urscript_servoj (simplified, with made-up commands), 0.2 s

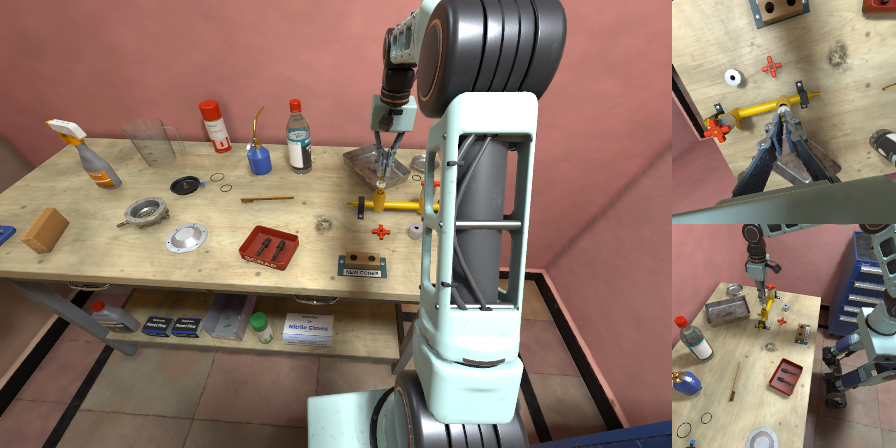R joints 5 33 -1 75 1 72 3, 593 -57 158, 0 0 -100, 16 99 0, 6. Torso joints 354. Camera 0 128 591, 68 -6 -73, -9 -100 0
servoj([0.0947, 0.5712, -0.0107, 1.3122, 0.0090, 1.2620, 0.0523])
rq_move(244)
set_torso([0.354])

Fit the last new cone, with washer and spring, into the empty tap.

servoj([0.0946, 0.5769, -0.0108, 1.3282, 0.0092, 1.2398, 0.0521])
rq_move(255)
